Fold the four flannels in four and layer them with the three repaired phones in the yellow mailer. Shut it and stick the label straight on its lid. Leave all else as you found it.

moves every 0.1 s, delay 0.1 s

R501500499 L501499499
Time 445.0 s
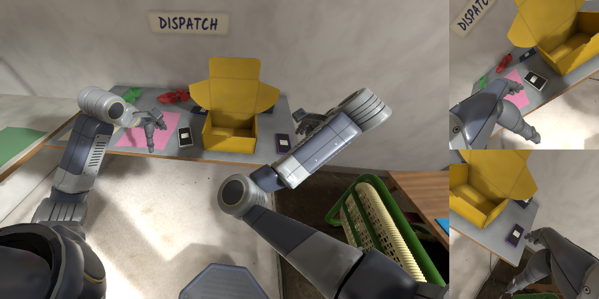C548 R568597344500600500510500600096t515488623i521606624m504606625r487607622l472604602e512587288 L440601354500600500490500400096t515512623i521394624m504394625r487393622l472396602e401601282 E506548

E509499
E532496
E565492
E598487
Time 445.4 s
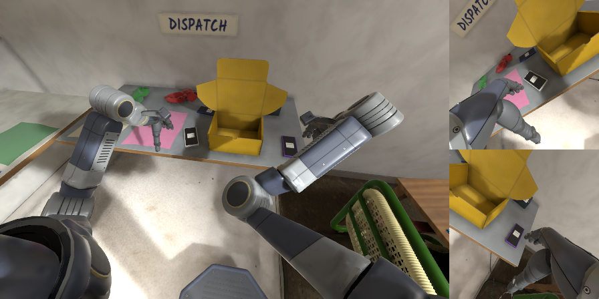C548 R576598339500600500517500599096t515488623i521606624m504606625r487607622l472604602e517587287 L450602358501600500483500401096t515512623i521394624m504394625r487393622l472396602e405601289 E510547

E623484
E637482
E637482
E623484
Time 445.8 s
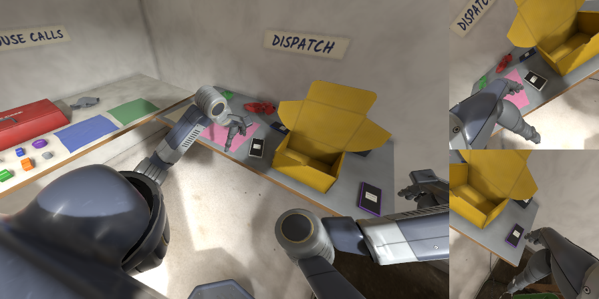C544 R622599286500600500564500577096t515488623i521606624m504606625r487607622l472604602e545589271 L522603366500600499436500423096t515512623i521394624m504394625r487393622l472396602e449603328 E541543

E597487
E561492
hold
hold
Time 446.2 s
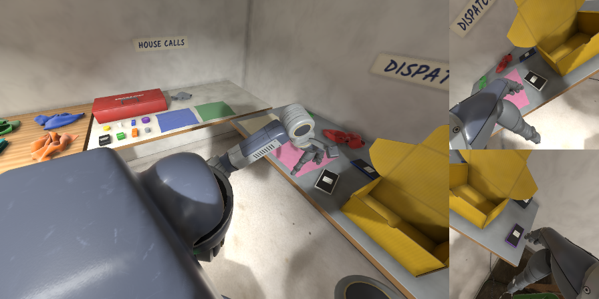C541 R636601233500600500589500545096t515488623i521606624m504606625r487607622l472604602e559590250 L575604346500600499411500455096t515512623i521394624m504394625r487393622l472396602e493604340 E564540

hold
hold
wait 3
E488500
E462501
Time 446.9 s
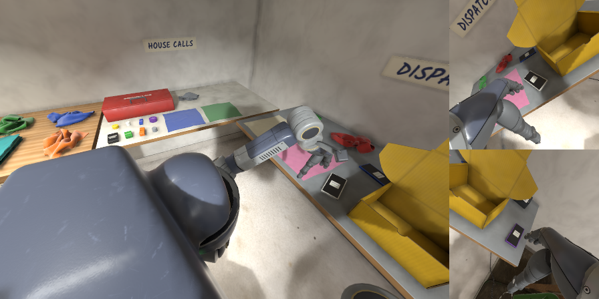C540 R636601230500600500590500543096t515488623i521606624m504606625r487607622l472604602e559590249 L578605345500600499410500456096t515512623i521394624m504394625r487393622l472396602e496604340 E565540

E428503
E396504
E374505
E365505
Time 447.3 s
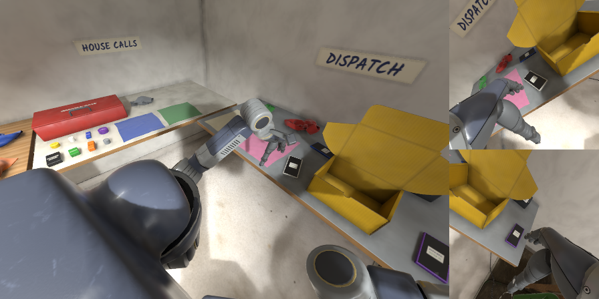C541 R624600282500600500567500575096t515488623i521606624m504606625r487607622l472604602e546590269 L526604365500600499434500425096t515512623i521394624m504394625r487393622l472396602e452604329 E542541

E371505
E392504
E424503
hold
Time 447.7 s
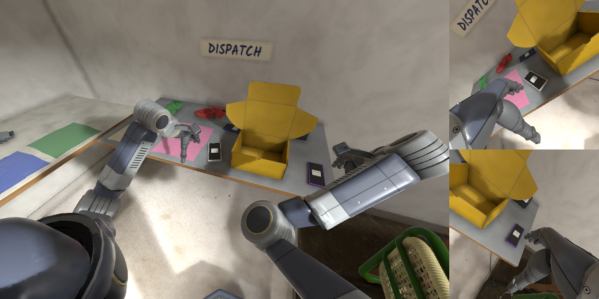C542 R586600331500600500526500596096t515488623i521606624m504606625r487607622l472604602e522589285 L462604361500600500474500403096t515512623i521394624m504394625r487393622l472396602e412603296 E516542

hold
hold
hold
hold
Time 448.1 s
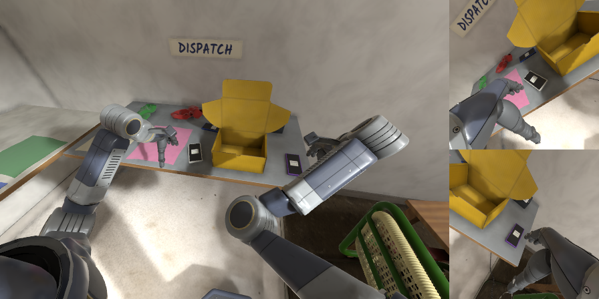C543 R576600338500600500517500599096t515488623i521606624m504606625r487607622l472604602e517589286 L449604357501600500484500401096t515512623i521394624m504394625r487393622l472396602e405603287 E510542

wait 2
R501498499 L501498499
R501492499e500493500 L501492499e500493500
R501485498e500485500 L501484499e500485500
R501478498e500479500 L500478498e500479501
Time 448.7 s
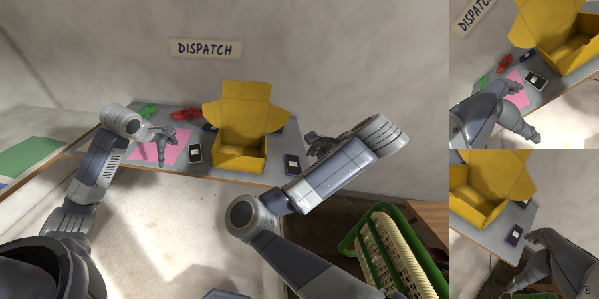C543 R576599338500600500517500599096t515488623i521606624m504606625r487607622l472604602e517590286 L449603357501600500484500401096t515512623i521394624m504394625r487393622l472396602e405604287 E510542

R500474498e501477502 L500474498e500477503
R500476499e501478502 L501475499e500478503
R501480499e501481501 L501480499e501480501
R501480499e501481500 L501480499e501481500
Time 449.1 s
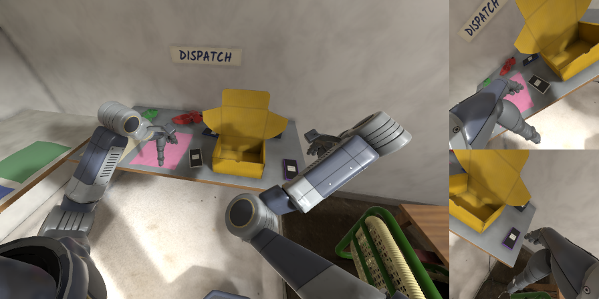C543 R576598338500600500517500599096t515488623i521606624m504606625r487607622l472604602e517588287 L449602357501600500484500401096t515512623i521394624m504394625r487393622l472396602e405602288 E510542

R501479499e501479500 L501478499e500479501
R501479499e500479500 L501478498e500479501
R501480499e500480500 L500480498e500480500
R501484499e500483499 L500484499e501483498
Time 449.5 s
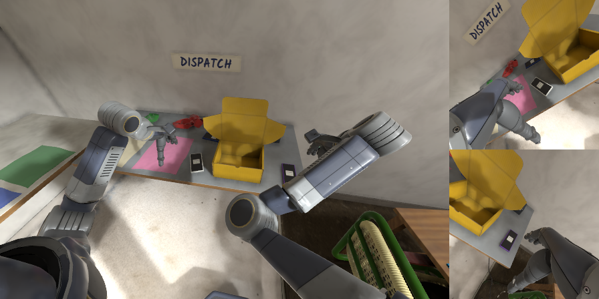C543 R576598338500600500517500599096t515488623i521606624m504606625r487607622l472604602e517589287 L449602357501600500484500401096t515512623i521394624m504394625r487393622l472396602e405603288 E510542

R501491499e500489498 L501491499e501489497
hold
R501500498
hold
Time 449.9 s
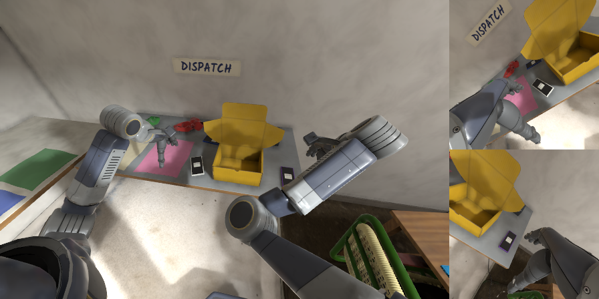C543 R576600339500600500517500599096t515488623i521606624m504606625r487607622l472604602e517589286 L449604357501600500484500401096t515512623i521394624m504394625r487393622l472396602e405603287 E510542

hold
hold
B501502500
B503507500
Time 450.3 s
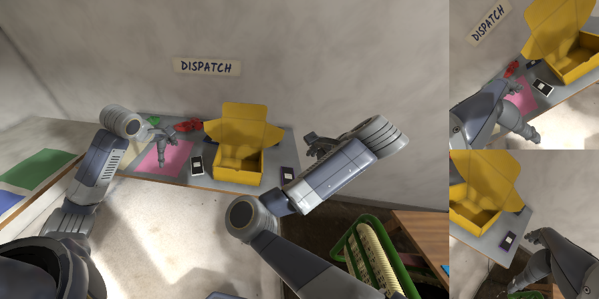C543 R576600338500600500517500599096t515488623i521606624m504606625r487607622l472604602e517589286 L449604357501600500484500401096t515512623i521394624m504394625r487393622l472396602e405603287 E510542

B506514500
B509521500
B513528500
B516535500
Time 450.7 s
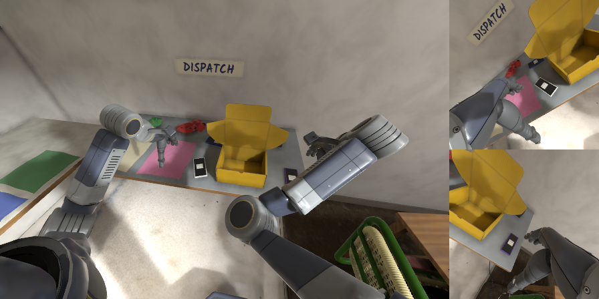C542 R576600339500600500517500599096t515488623i521606624m504606625r487607622l472604602e516589287 L448603357500600500484500401096t515512623i521394624m504394625r487393622l472396602e404603288 E510542

B518541500
B519545500
B522550499
B524554499
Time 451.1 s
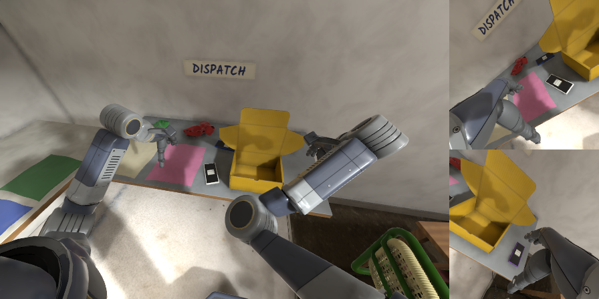C543 R576600338500600500517500599096t515488623i521606624m504606625r487607622l472604602e519589285 L449604357500600500484500401096t515512623i521394624m504394625r487393622l472396602e407603285 E510542

B525558500
B526560500
B528562500
B528564500
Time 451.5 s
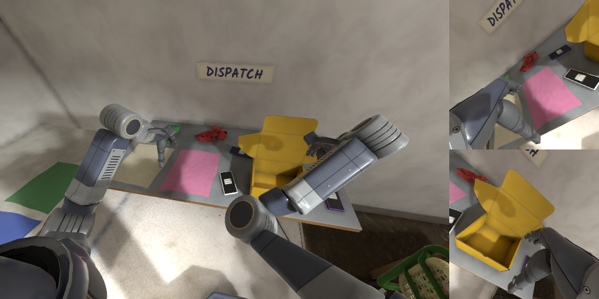C543 R576600338500600500517500599096t515488623i521606624m504606625r487607622l472604602e520589284 L449604357500600500484500401096t515512623i521394624m504394625r487393622l472396602e408603285 E510542

B528565500
B528564499
B528562499
B527560500
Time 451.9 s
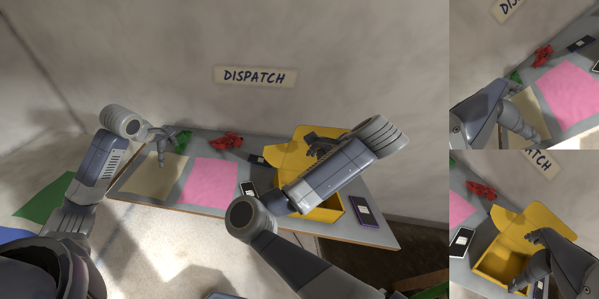C543 R576599338500600500517500599096t515488623i521606624m504606625r487607622l472604602e517589286 L449604357501600500484500401096t515512623i521394624m504394625r487393622l472396602e406603287 E510542

B525558500
B524555500
B522551500
B520546500
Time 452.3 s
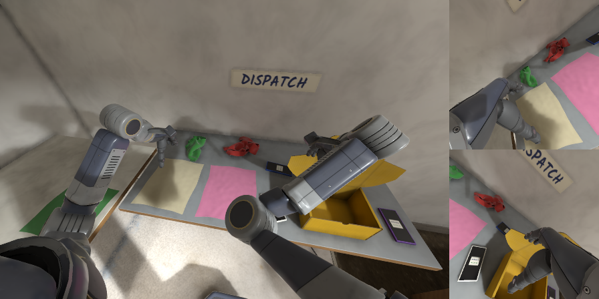C543 R576599338500600500517500599096t515488623i521606624m504606625r487607622l472604602e520589284 L449604357501600500484500401096t515512623i521394624m504394625r487393622l472396602e408603285 E510542

B518541499
B516535499
B513528500
B510522500
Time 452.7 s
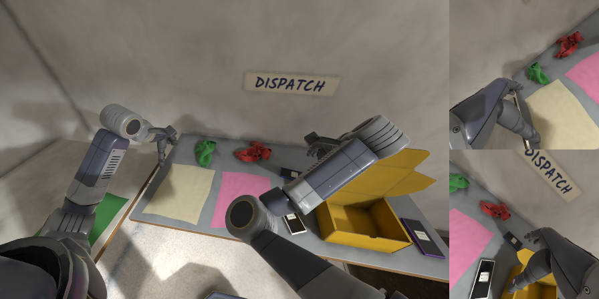C543 R576599338500600500517500599096t515488623i521606624m504606625r487607622l472604602e518589286 L449604356501600500484500401096t515512623i521394624m504394625r487393622l472396602e406603286 E510542

B507515500
B503508500
hold
hold
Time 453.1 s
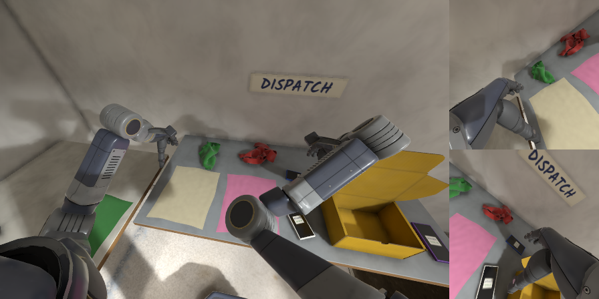C543 R576599338500600500517500599096t515488623i521606624m504606625r487607622l472604602e518589286 L449604356501600500484500401096t515512623i521394624m504394625r487393622l472396602e406603287 E510542

hold
hold
hold
hold
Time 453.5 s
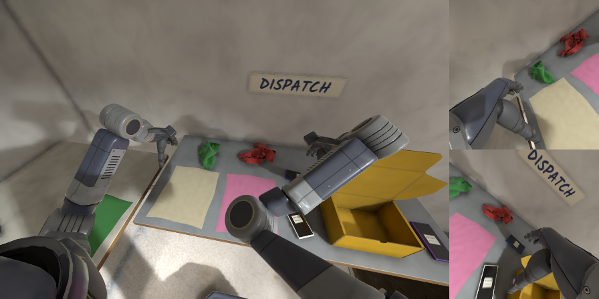C543 R576600338500600500517500599096t515488623i521606624m504606625r487607622l472604602e516589286 L449603357500600500484500401096t515512623i521394624m504394625r487393622l472396602e405603287 E510542

hold
hold
hold
R501499500
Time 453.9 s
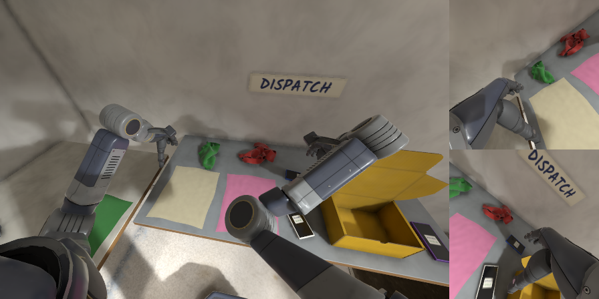C543 R576600338500600500517500599096t515488623i521606624m504606625r487607622l472604602e517589286 L449604357501600500484500401096t515512623i521394624m504394625r487393622l472396602e405603287 E510542

R502496502501500499500
R503491504503500498500e505502502
R504486507505501498500e508503503
R505481510506501497500e510503505
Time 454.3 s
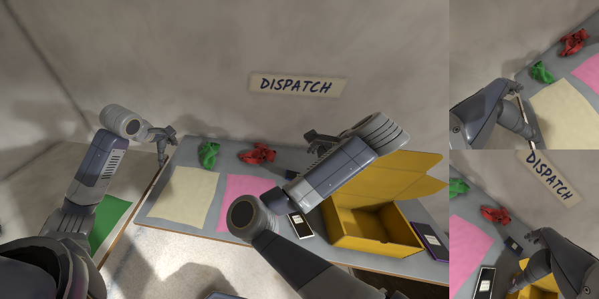C543 R577597340502600503517497599096t515488623i521606624m504606625r487607622l472604602e518590287 L449604357501600500484500401096t515512623i521394624m504394625r487393622l472396602e405603287 E510542

R505477512507500496500e511503506
R504473514508500495500e514504506
R503470516509500494500e516505506
R501468516509500494500e518506506
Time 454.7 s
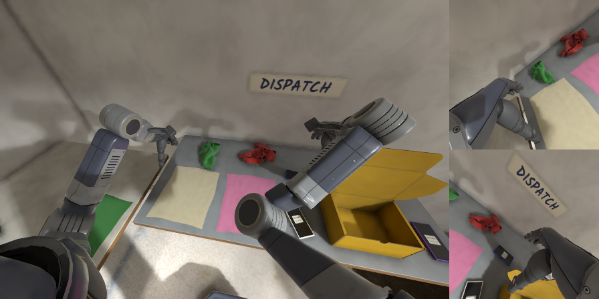C543 R578586347509599513517485597096t515488623i521606624m504606625r487607622l472604602e522591289 L449604357501600500484500401096t515512623i521394624m504394625r487393622l472396602e405603287 E510542

R499467516509499494500e521506507
R496467517510498493500e523505507
R493469517509497492500e524507506
R489471517508497492500e526507505
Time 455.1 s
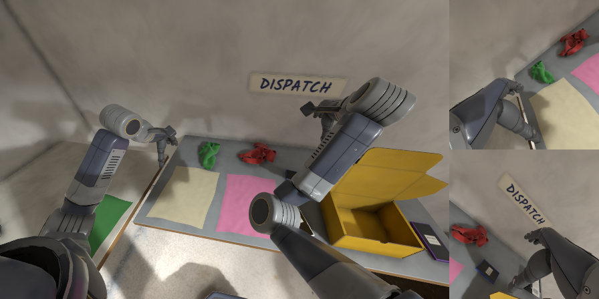C543 R577570357520594529511469594096t515488623i521606624m504606625r487607622l472604602e534594293 L449604357501600500484500401096t515512623i521394624m504394625r487393622l472396602e405603287 E510542

R486475517507497492500e528507504
R483481516506496492500e529507503
R480489515504495493500e529507502
R479496515502495493500e530506501
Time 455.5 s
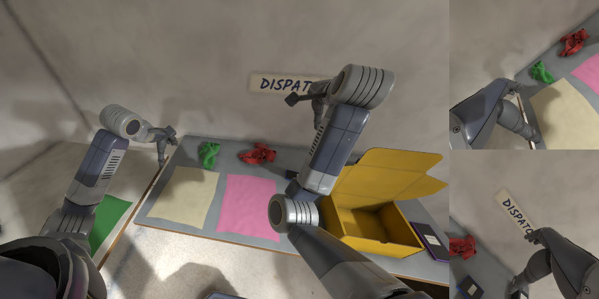C543 R570562364529588537503461592096t515488623i521606624m504606625r487607622l472604602e543596294 L449604357501600500484500401096t515512623i521394624m504394625r487393622l472396602e405603287 E510542

R479504515501495493500e532507499
R480513514499494495500e532506498
R481521513497494497500e533505496
R483528512496495499500e534505494
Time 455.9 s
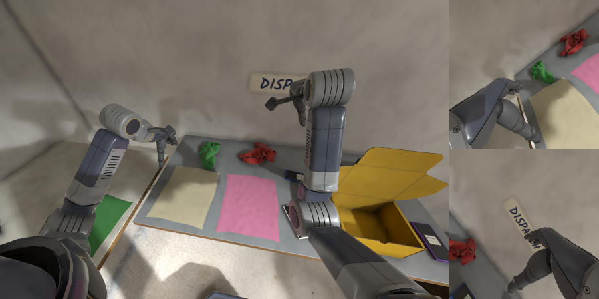C543 R560567372534586538491462592096t515488623i521606624m504606625r487607622l472604602e560599294 L449604357501600500484500401096t515512623i521394624m504394625r487393622l472396602e405603287 E510542

R486536510495496501500e533506492
R490543507494496503500e533507490
R492547504493496506500e532506488
R495550501492498508500e531505486
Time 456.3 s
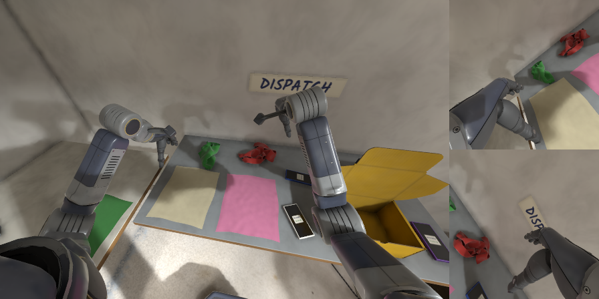C543 R554585375529590532487471595096t515488623i521606624m504606625r487607622l472604602e575601290 L449603357501600500484500401096t515512623i521394624m504394625r487393622l472396602e405603287 E510542

R497552497491499509500e528505486
R499552493490500510500e525505486
R501549490490502510500e522504486
R501545489490503510500e519502487
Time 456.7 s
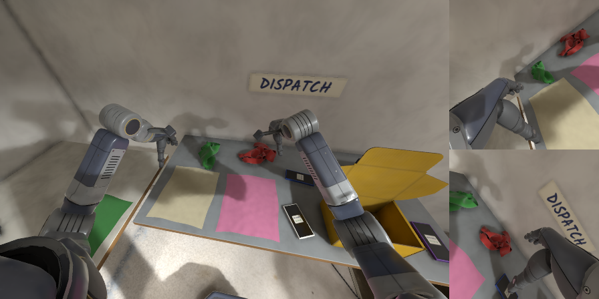C543 R553608373516597517491484598096t515488623i521606624m504606625r487607622l472604602e586604283 L449603357501600500484500401096t515512623i521394624m504394625r487393622l472396602e405603287 E510542

R502540488491503509500e517502488
R503535487492503508500e514502489
R502529488493503507500e511502491
R502522490495502506500e508501493
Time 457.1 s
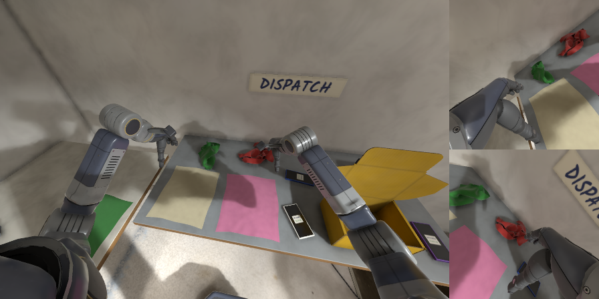C543 R553623368505600505496495600096t515488623i521606624m504606625r487607622l472604602e591604279 L449603357500600500484500401096t515512623i521394624m504394625r487393622l472396602e405603287 E510542

R502516492496502504500e505500495
R501509495497501502500e503499498
R501503497
R501500499500500500500
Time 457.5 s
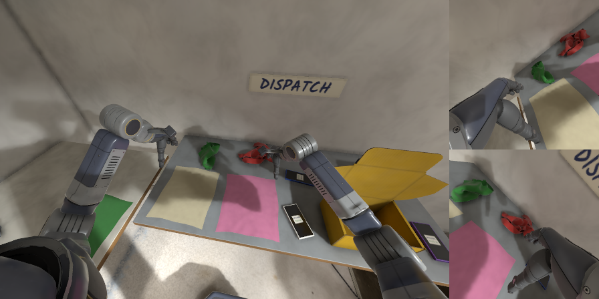C543 R553630365500600500499500600096t515488623i521606624m504606625r487607622l472604602e594605276 L449604357500600500484500401096t515512623i521394624m504394625r487393622l472396602e405603287 E510542

R500499499
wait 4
R500498498
hold
R501499498
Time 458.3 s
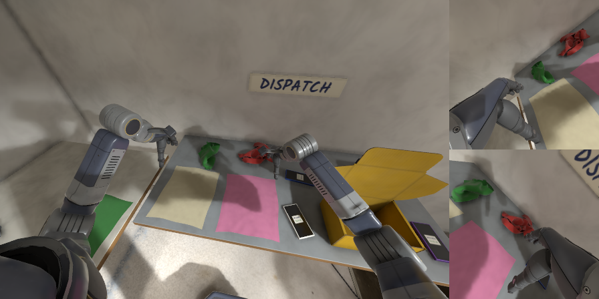C543 R553630365500600500499500600096t515488623i521606624m504606625r487607622l472604602e594605276 L449604357500600500484500401096t515512623i521394624m504394625r487393622l472396602e405603287 E510542

hold
hold
R501501499t500505501i500495501m500494500r500494500l500496502 L504501500t500495501i500505501m500506500r500506500l500504502
R501502500t500512501i500488501m500488500r500488500l500491505 L508502501t500489501i500512501m500512500r500512500l500509505
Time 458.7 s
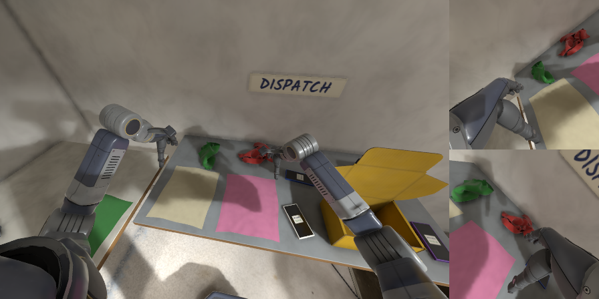C543 R553630365500600500499500600096t515488623i521606624m504606625r487607622l472604602e594605276 L449604357500600500484500401096t515512623i521394624m504394625r487393622l472396602e405603287 E510542

R502503500i500487501m500488500r500488500l500492504 L513503502500501500500t500489501i500513501m500512500r500512500
R502504500t500513500i500488500m500488500r500488500l500494503 L516505503t500487500i500512500m500512500r500512500l500506503
R503506501t500512500i500489500m500488500r500488500l501492503 L520507503500501500500t500488500i500511500m500512500r500512500l501508503
R503507501t500513500i500489500m500488500r500488500l501492503 L522508504500501500500t500488500i500511500m500512500r500512500l501510502
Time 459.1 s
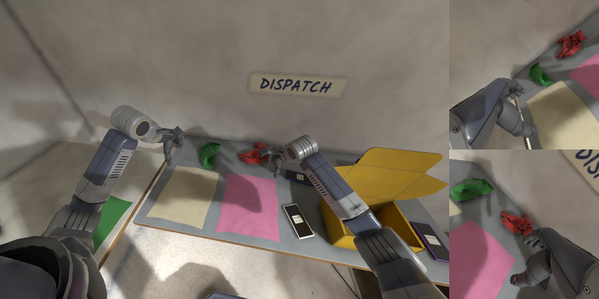C543 R554632365500600500499500600069t515505624i521588626m504589625r488589622l472594607e594606276 L456606359501600499482500402069t515496624i521412626m504411625r488410622l472406607e408604290 E510542

R503507501t500513500i500489500m500488500r500488500l501490502 L524509505500502500500t500487500i500511500m500512500r500512500l501510502
R503507501t500512500i500489500m500488500r500488500l500487500 L525510505t500488500i500511500m500512500r500512500l500513500
R503508501t500510500i500488500m500488500r500488500 L525511505501502500500t500490500i500512500m500512500r500512500l500512500
R503508501t500508500i500495500m500495500r500495500l499491499 L524512506t500491500i500505500m500505500r500505500l500511500
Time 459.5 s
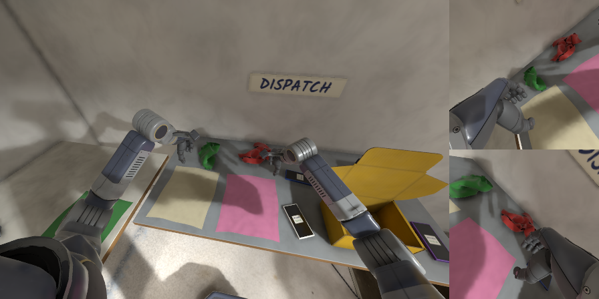C543 R555635366500600500499500600043t515518624i521576626m504576625r488576622l473580610e594607275 L465610361500600499480499402044t515483624i521424626m504424625r488424622l473420609e412604293 E510542

R503508501t500502500i500495500m500495500r500496500l500495500 L523513506500501500500t500498500i500505500m500505500r500505500l500505500e510500508
R503508501t500502500r500498500l500495500 L523514506500502500500t500497500l500503500
R502508501t500502499i500496499m500498499 L522514505i500503500m500502500
R502508501t501511498i500493499m500497499l500498500 L522514505501502500500t501489498i500507499m500503499
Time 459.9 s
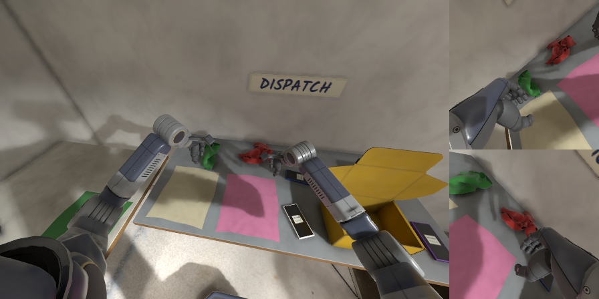C543 R556639367500600500499500600032t515522624i521570626m504570625r488570622l472573609e593608274 L475616364500600499478499403032t515478624i521430626m504430625r488430622l473428609e417605296 E510542

R502508501t500502500i500499500m500499500 L521515506t500499500i500500499m500501500
R503508501t500507499i500497499m500498500 L520516506500502500500i500499500m499500500
R502508500t499495501i500504500m500501500 L519516506m500499501
R502509500 L519516505501502500500m500499500
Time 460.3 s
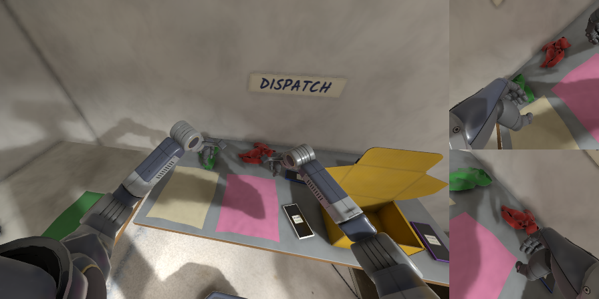C543 R557643368500600500499500600023t515529623i521566625m504568625r488570622l472572609e593609273 L484623368500600499475499403028t515475624i521432625m504431625r488430622l473428609e422607298 E510542

R502509501t500495501 L518517505
R502508501m500501501 L517517505500501500500
R501508500 L516517506500502500500e509500504
R501508500 L515517506e508499504
